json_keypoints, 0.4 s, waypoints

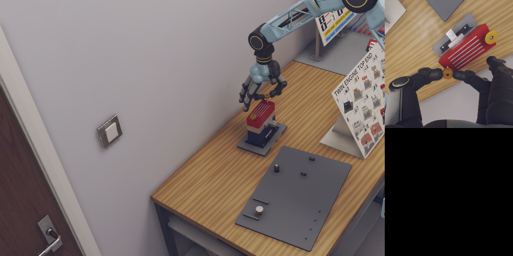R 810 -90 174, 0 0 -100, 58 81 0, 18, tips 0 -25 157, 30 94 176, 0 17 160, -30 95 176. Camera -174 1180 1424, 58 -50 -65, -73 -66 -14
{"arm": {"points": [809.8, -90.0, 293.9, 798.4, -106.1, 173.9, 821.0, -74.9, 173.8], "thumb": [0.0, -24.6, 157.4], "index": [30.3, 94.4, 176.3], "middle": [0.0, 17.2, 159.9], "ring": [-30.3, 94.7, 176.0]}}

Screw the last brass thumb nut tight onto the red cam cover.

{"arm": {"points": [809.0, -89.6, 283.8, 802.0, -99.7, 163.9, 815.9, -80.4, 163.8], "thumb": [0.0, -19.1, 155.4], "index": [30.3, 95.1, 176.4], "middle": [0.0, 7.8, 155.6], "ring": [-30.3, 94.8, 175.9]}}
